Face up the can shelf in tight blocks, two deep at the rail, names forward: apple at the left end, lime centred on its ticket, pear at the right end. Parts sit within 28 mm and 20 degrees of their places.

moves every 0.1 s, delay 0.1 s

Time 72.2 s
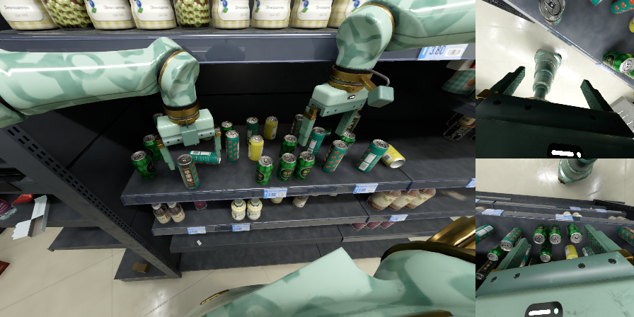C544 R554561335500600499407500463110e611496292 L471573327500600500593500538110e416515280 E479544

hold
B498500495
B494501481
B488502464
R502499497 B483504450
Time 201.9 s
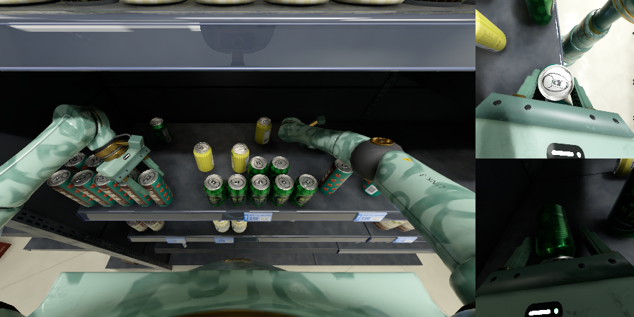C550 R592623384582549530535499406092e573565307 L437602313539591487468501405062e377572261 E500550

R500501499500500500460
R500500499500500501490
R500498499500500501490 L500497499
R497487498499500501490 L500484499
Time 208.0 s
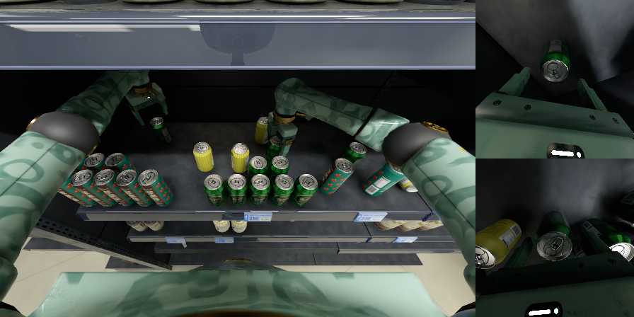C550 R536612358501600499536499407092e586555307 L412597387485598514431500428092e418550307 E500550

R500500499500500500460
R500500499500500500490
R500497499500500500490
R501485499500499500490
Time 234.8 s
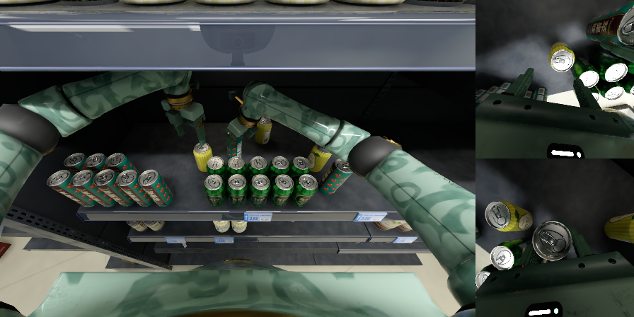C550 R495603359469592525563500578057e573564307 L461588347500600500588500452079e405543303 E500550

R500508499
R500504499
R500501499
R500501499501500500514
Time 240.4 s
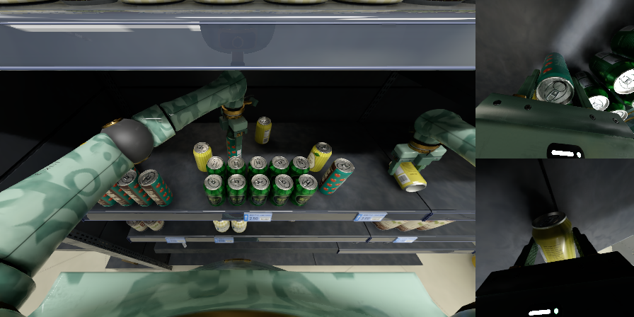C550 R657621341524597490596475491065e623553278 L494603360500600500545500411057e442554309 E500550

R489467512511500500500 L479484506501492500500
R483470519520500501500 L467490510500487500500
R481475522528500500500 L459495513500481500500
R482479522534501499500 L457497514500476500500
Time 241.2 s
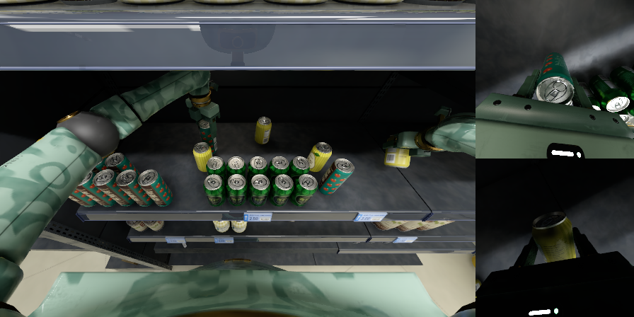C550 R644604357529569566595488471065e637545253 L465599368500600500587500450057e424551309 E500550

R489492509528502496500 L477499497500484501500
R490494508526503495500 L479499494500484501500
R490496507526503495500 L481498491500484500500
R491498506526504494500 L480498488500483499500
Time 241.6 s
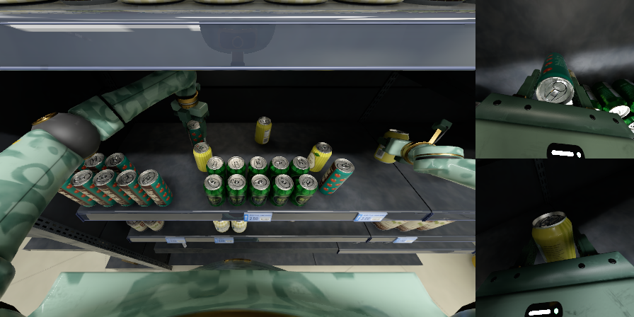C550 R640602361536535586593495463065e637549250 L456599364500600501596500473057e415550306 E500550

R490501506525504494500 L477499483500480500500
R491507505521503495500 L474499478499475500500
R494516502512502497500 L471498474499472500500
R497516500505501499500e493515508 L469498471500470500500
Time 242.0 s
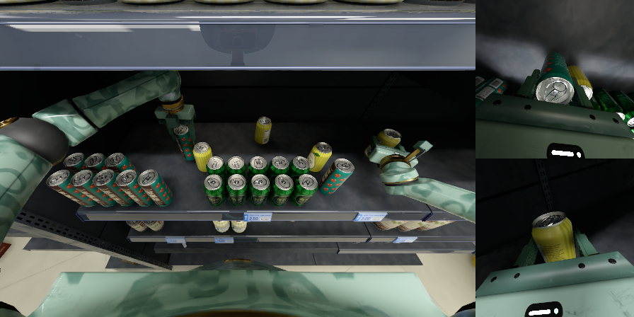C550 R637606363541511591591499459065e633561254 L446599356500600500600500507057e401549299 E500550

L468498468500469500500
L467498465499469500500
R500499498 L465499464499470500500e464497468
L466499465500473500500e466496466
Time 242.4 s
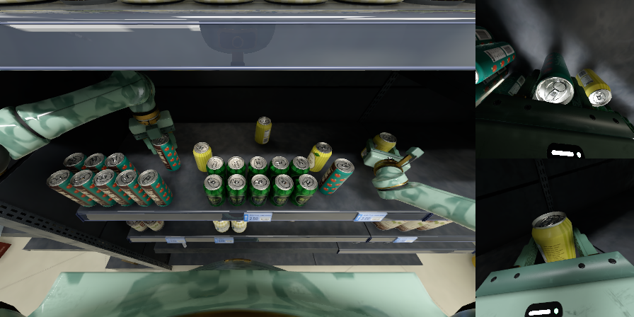C550 R637608363541510591591500459065e632562255 L432599342500600501586500551057e384547287 E500550

L467499467500478500500
L474500473499484500500
L483503482499491500500
L491504491500496500500
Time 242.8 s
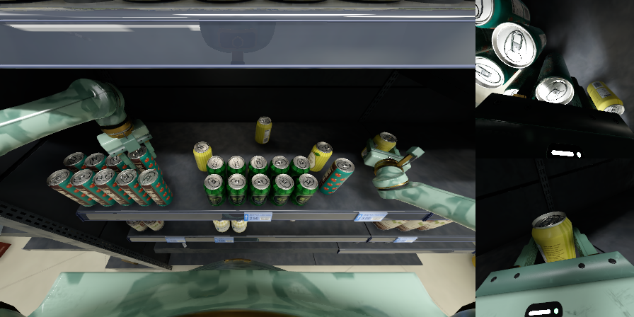C550 R637608363541510591591500459065e632562256 L421600330500600500570500571057e374544274 E500550

L497502497
hold
R499499499501500499500
hold
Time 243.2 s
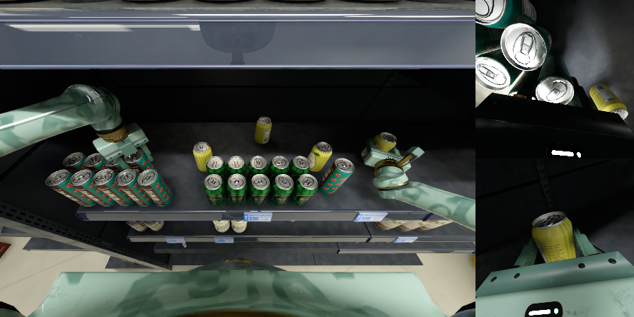C550 R637608363541509591591499459065e632562255 L420601329500600501569500572057e373545273 E500550

hold
R500504499 L499503499
R501509500 L499508498
R500508500 L498508498
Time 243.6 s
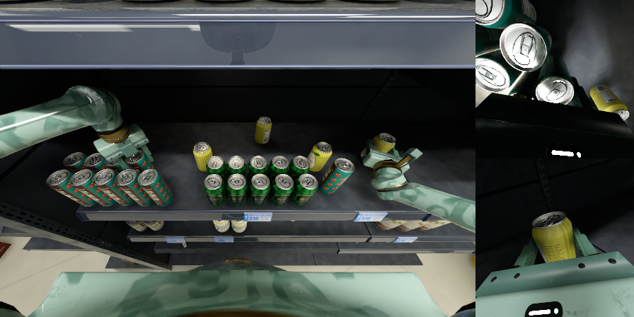C550 R637610363541509591591499459065e631564256 L420603329500600501569499572057e373545273 E500550

R500504499 L498505498
R500502499 L499502498
R500501499500500500514 L500501498500500500514
L500501499
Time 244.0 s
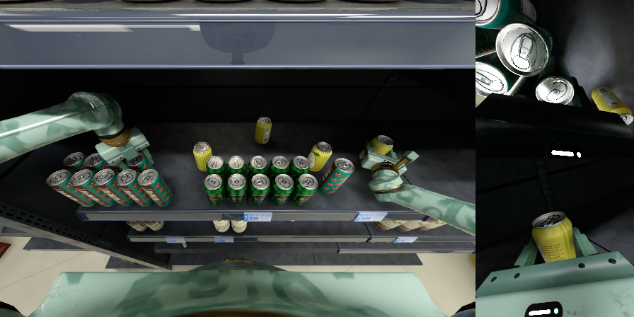C550 R637612363541509591591499459079e631565257 L419605329500600501569499572071e373546273 E500550

hold
hold
R500497499 L500497499
R500483499 L500481499
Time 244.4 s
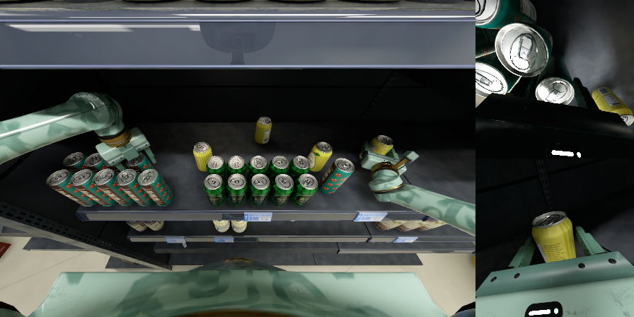C550 R637612363541509591591499459079e631565256 L419604329500600501569499572071e373546272 E500550

R499469499 L500465499
R495462499498500501500 L500462499
R489463499495499502500 L499467500
R478473499491498504500 L499481500
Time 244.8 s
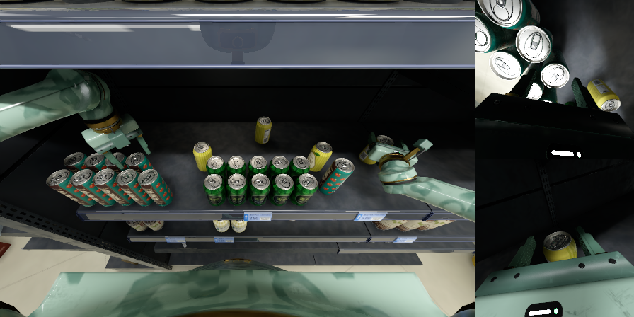C550 R633596363540515590591499460079e635556253 L419588329500600501569499572071e373540273 E500550

R467485499487498506500 L500494500
R457496498480496509500
R449504497475495511500
R447507495472494511500
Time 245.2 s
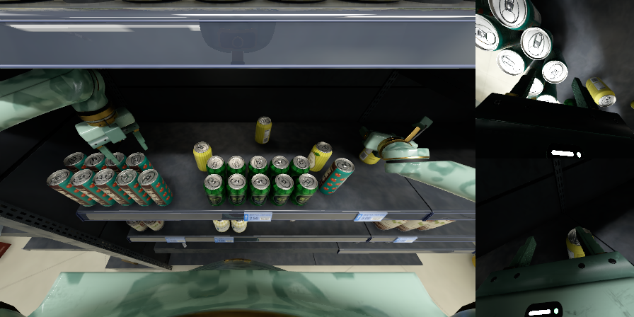C550 R617594362533543584593499464079e635552256 L419588329500600501569499572071e373539273 E500550

R447508494470493511500e492500526
R447507493470492510500e488501533
R447506493470492509500
R446506492470492508500
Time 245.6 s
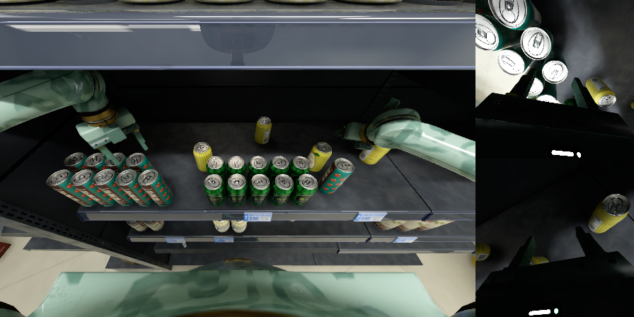C550 R593597358516579559597498475079e630553269 L419588329500600501569499572071e373539273 E500550

R444504492472491507500
R443503492475490506500
R441502492478490504505
R440501492483490502500
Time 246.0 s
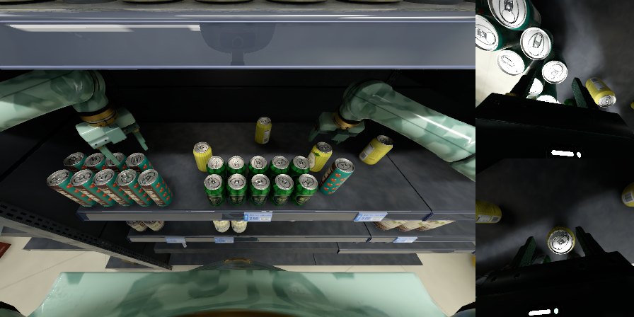C550 R565598354503597523600499493084e616554288 L419588329500600501569500572071e373539273 E500550

R440500493488489501503
R440499495494489500500
R439499497500489500503
R439500498506489501500
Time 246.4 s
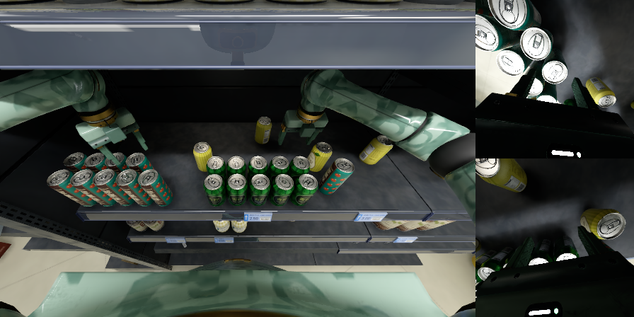C550 R542598352501599516600498508090e600553301 L419588329500600501569499572071e373539273 E500550

R440499499510489502500
R440499499512489503500
R440498500513489503500
R439498500514490504500
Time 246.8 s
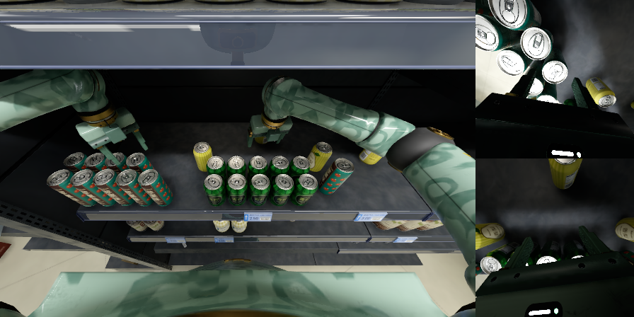C550 R515598352493595532597498525090e584557307 L419588329500600501569499572071e373539273 E500550

R439498500513491504500
R439498499512491504500
R439498499511492504500
R440498499509493504500
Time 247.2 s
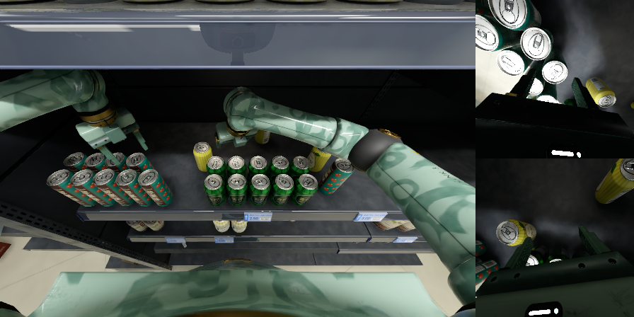C550 R484597351482586548592498538090e566560309 L419588329500600501569499572071e373539273 E500550

R443499498507494504500
R454499498505495503500e464504497
R469500499503497502500e474504496
R485500500
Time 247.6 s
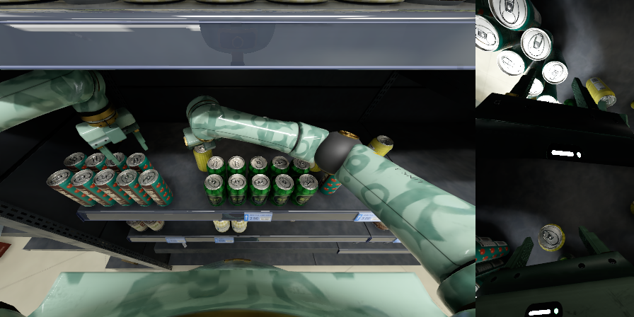C550 R466597350476583551590499544090e551562308 L420588329500600501569499572071e373539273 E500550

hold
hold
hold
hold
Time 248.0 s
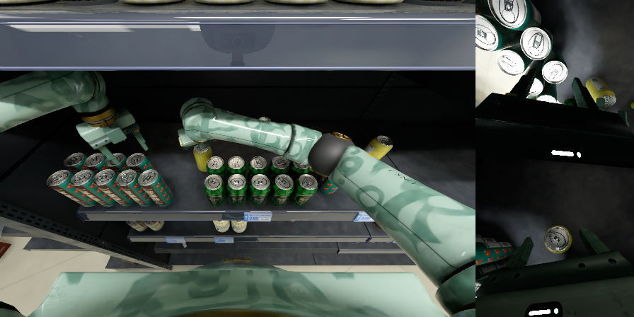C550 R466597350476582551590499544090e549562308 L419588329500600501569499572071e373539273 E500550

hold
R500514500
R500528500
R501528500
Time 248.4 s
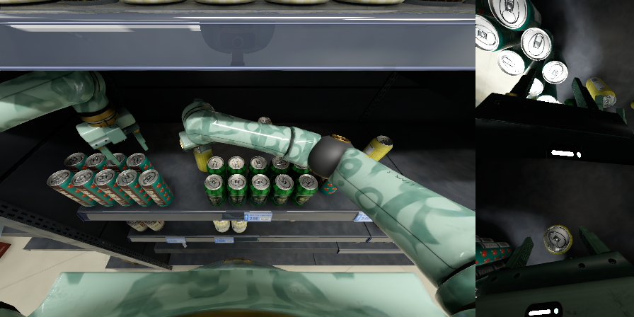C550 R466604350476582551590499544090e550565307 L420588329500600501569499572071e373539273 E500550

R501521499
R500514499
R500508499501500500460
R500504499500500500460
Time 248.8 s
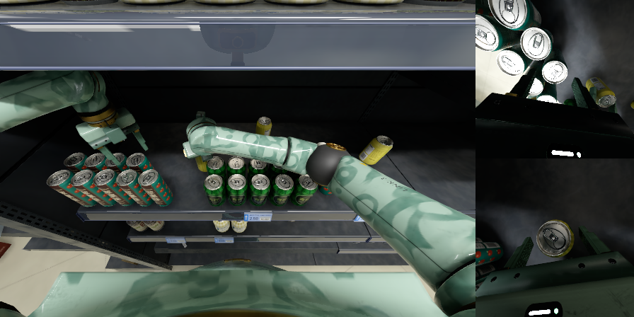C550 R466610350476582552590499544086e550568306 L419588329500600501569499572071e373539273 E500550

R500501500500500500460
R500499500500500500490
R501498500500500500490
R505490501500500500490
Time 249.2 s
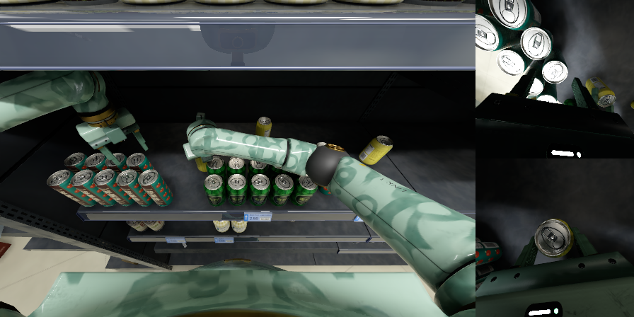C550 R466611350476582552590499544065e550568306 L419588329500600501569499572071e373539273 E500550

R511482502500501500500
R524484504500503500500
R538491506500506500500
R549496508501508500500
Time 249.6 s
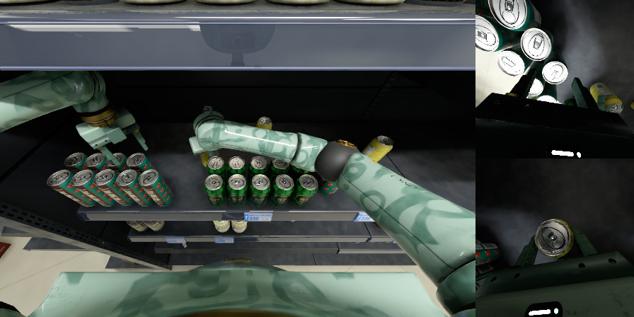C550 R479605353479582553592499538065e558566307 L420588329500600501569499572071e373539273 E500550

R557498509501510500500
R561499509500512500500
R562499509500514500500
R563499509500515500500
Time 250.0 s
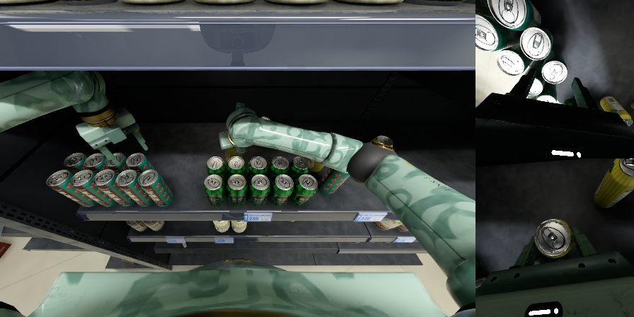C550 R505605357489582556598499520065e577567305 L419588329500600501569499572071e373539273 E500550

R564499509500516500500
R564499510500518500500
R563500511500518500500
R563499511500519499500
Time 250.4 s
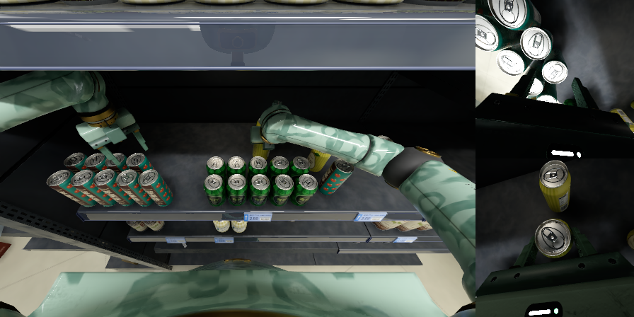C550 R533606363504582557600499494065e594565300 L419588329500600501569499572071e373539273 E500550

R563499511500520499500
R562498512500520500500
R561498512501519500500
R557498510501518500500
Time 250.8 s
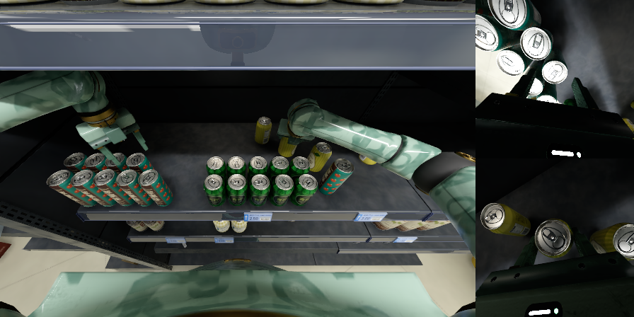C550 R557605368519582554595499468065e604562295 L419588329500600501569499572071e373539273 E500550

R552499507500517499500
R548499503500516499500
R544498499500515500500
R541498492500514500500
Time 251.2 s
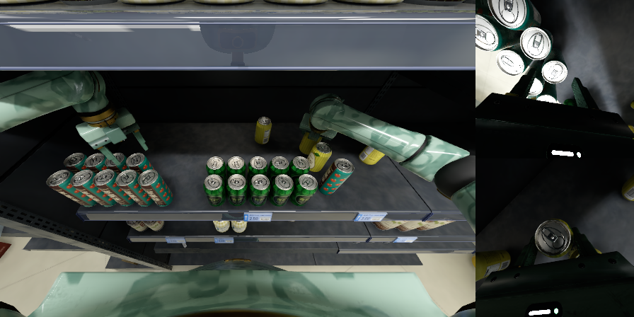C550 R578606370532582547584499446065e610560291 L419588329500600501569499572071e373539273 E500550

R541498484500514499500
R542499475500515500500
R543499469500516500500
R546499464500517500500
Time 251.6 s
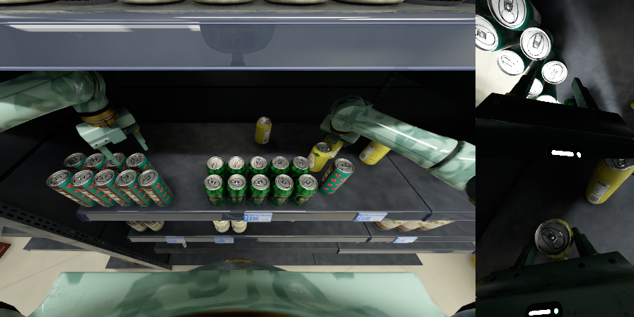C550 R600605359543582538567499426065e619558283 L419588329500600501569499572071e373539273 E500550

R548499461500518499500
R548499459500518499500
R548499459500517500500
R549499459499516500500
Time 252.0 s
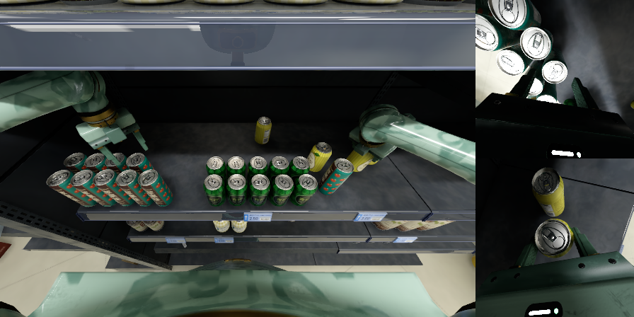C550 R619606344551582527548499412065e630553268 L419588329500600501569499572071e373539273 E500550

R549499459499515500500
R548499460500514500500
R548498461500512499500
R544498463500510499500
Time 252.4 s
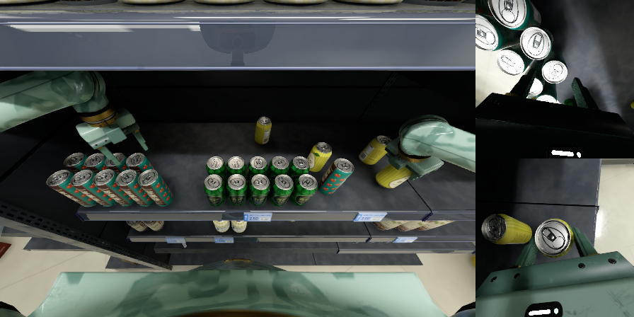C550 R644605325556582514526499403065e637544253 L419588329500600501569499572071e373539273 E500550

R538499468500508500500
R527502478500505500500
R515504487
R506503494499501499500
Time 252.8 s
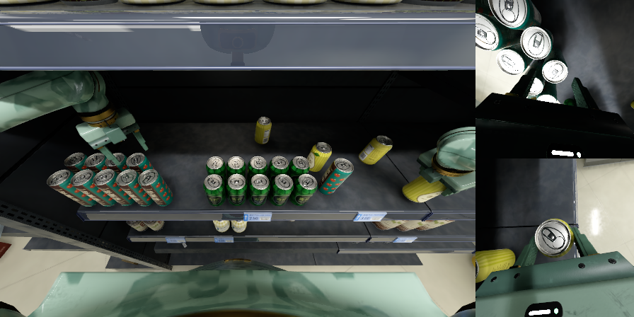C550 R654607317556582511520499402065e639539244 L419588329500600501569499572071e373539273 E500550

hold
hold
hold
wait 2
R499504500
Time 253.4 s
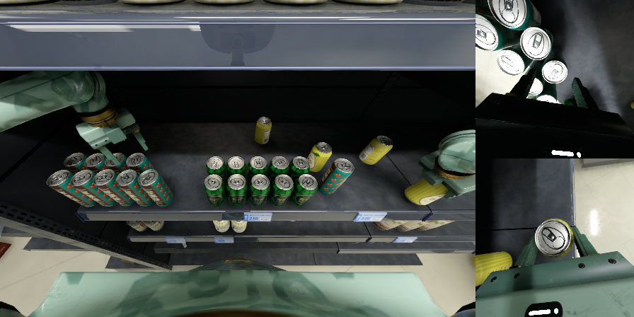C550 R655607316557582510519498402065e639539244 L419588329500600501569499572071e373539273 E500550

R499509500
R499508499
R500504499
R500501499
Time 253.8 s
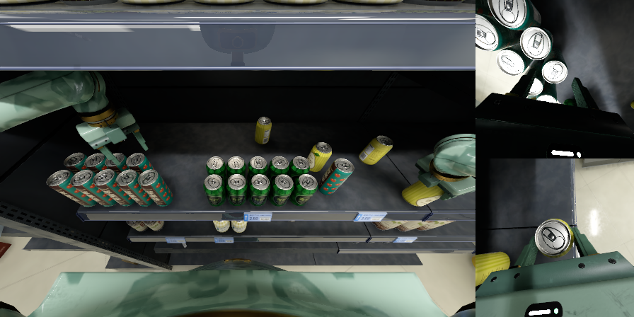C550 R655611316557582510520498402065e639540245 L419588329500600501569499572071e373539273 E500550

R500502499500500500514
hold
hold
hold
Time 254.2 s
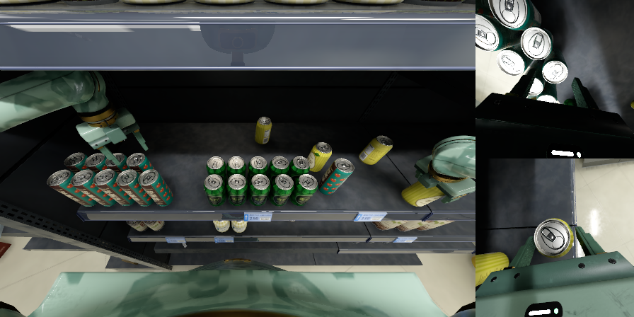C550 R655611316557582510520498402079e639540245 L419588329500600501569499572071e373539273 E500550

R499497500
R499485500
R500472501
R498470505500498500500
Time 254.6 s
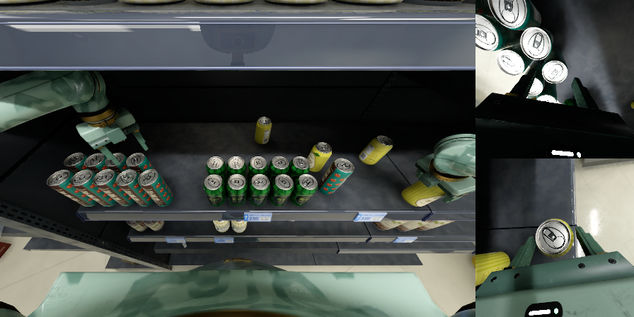C550 R655607316557582510520498402079e639538244 L419588329500600501569499572071e373539273 E500550

R496475512500495500500
R492484524500488500500
R488493535500480500504
R486497541500473500500
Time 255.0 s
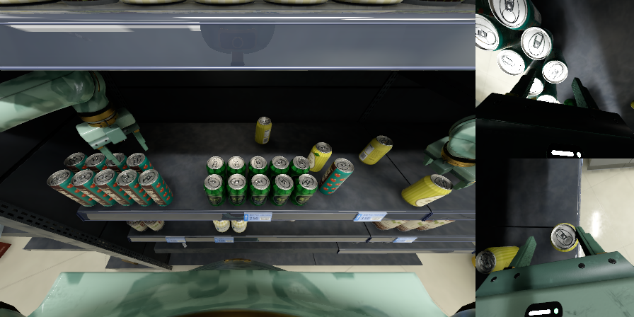C550 R652598325555582517533498406079e639539247 L419588329500600501569499572071e373539273 E500550

R485499543500469500509
R484499542501467500500
R483499542501466500500
R483500543501467500500
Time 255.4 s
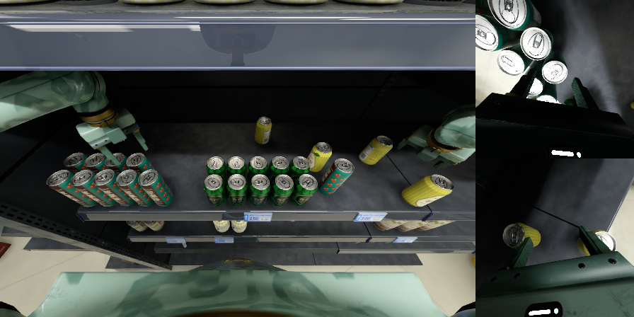C550 R645598343540583540572498431091e637543252 L419588329500600501569499572071e373539273 E500550

R483500542501470500500
R485500536501477500500
R488500527501485500500
R493499514501493500500
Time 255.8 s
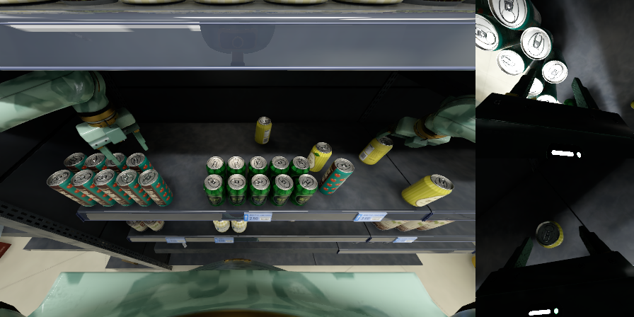C550 R638598360521583552593498464091e634548260 L419588329500600501569499572071e373539273 E500550

hold
hold
hold
hold
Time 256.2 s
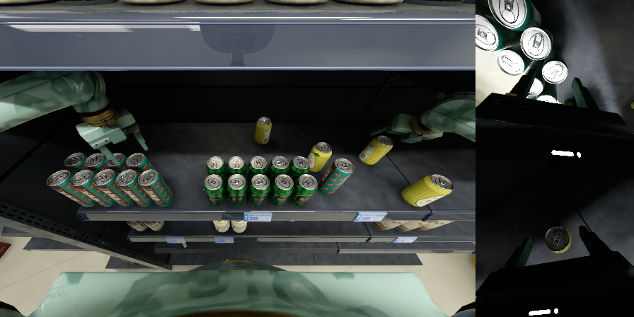C550 R636598362519582553595499468091e634548261 L419588329500600501569499572071e373539273 E500550

hold
R500500500
R500500500
R500500500
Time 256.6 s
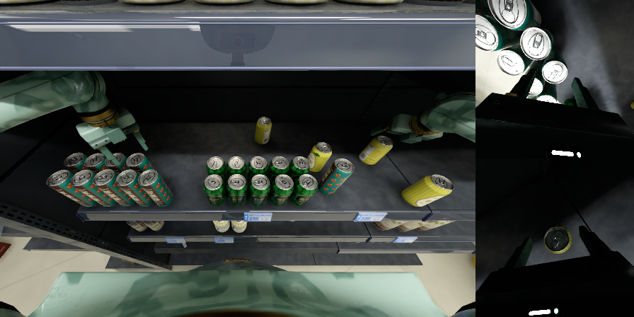C550 R637598362519582553595499467091e634548261 L419588329500600501569499572071e373539273 E500550

hold
hold
R500514500
R500528499
R500528499e499503501
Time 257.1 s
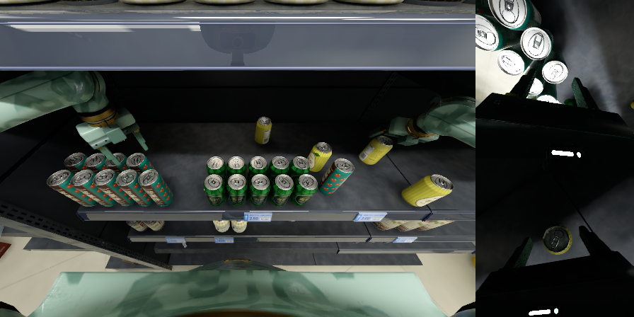C550 R637604362519583553595499467091e634550261 L419588329500600501569499572071e373539273 E500550

R500522499e499503502
R500513499
R500507499500500501460
R500503500500500500460
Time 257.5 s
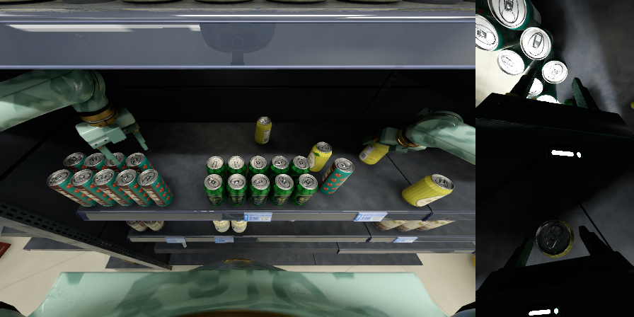C550 R637611362519583553595499467067e633551262 L419588329500600501569499572071e373539273 E500550

R500501500500500500460
R500500500500500500490
R500498499500500500490
R501490498500501500490
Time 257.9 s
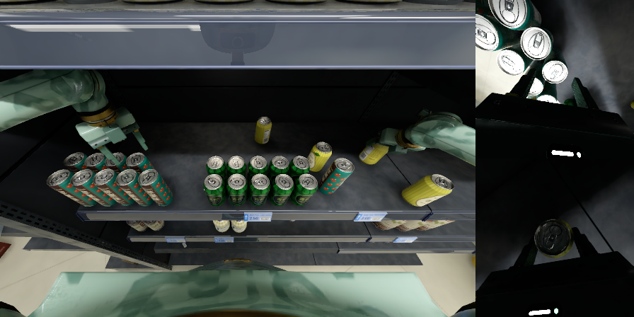C550 R637611362519583553594499467065e633551262 L419588329500600501569499572071e373539273 E500550

R502482496500504500500
R505484492500511500500
R507491488500519500500
R509495485500527500500
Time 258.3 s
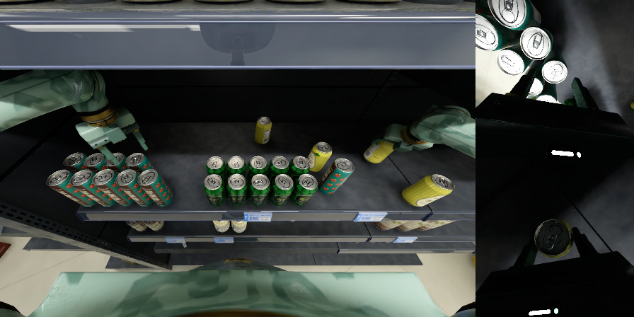C550 R639606359528583549588499452065e634549261 L419588329500600501569499572071e373539273 E500550

R510498484500533500500
R510499485500535499500
R509499485500536499500
R508499485500536500500
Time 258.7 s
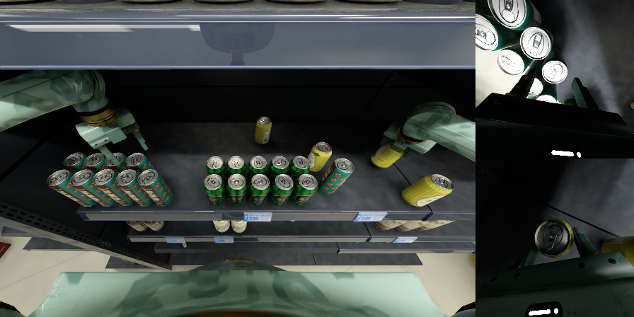C550 R644605352549582528552498415065e631551266 L419588329500600501569499572071e373539273 E500550

R507499486500536500500
R507499486500536500500
R507498486500536500500
R507498486500536499500
